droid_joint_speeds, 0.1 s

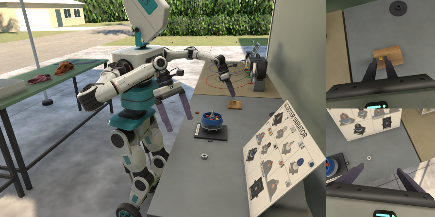R joints 73 73 -52 125 -105 99 61, 449 -353 189, 41 -11 -91, -27 -96 0, 126. L joints 74 72 -78 105 -112 70 43, 531 400 71, 41 6 -91, 13 -99 0, 28. Torso joints 365. Base. Camera 781 -1136 625, -43 81 -40, 89 45 -3

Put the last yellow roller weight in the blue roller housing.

[0.00, -0.01, 0.00, -0.01, 0.00, 0.01, 0.00, 0.02, -0.08, -0.05, -0.04, -0.07, -0.06, -0.10, 0.01, 0.78, -0.001, 0.000, 0.000, 0.00]
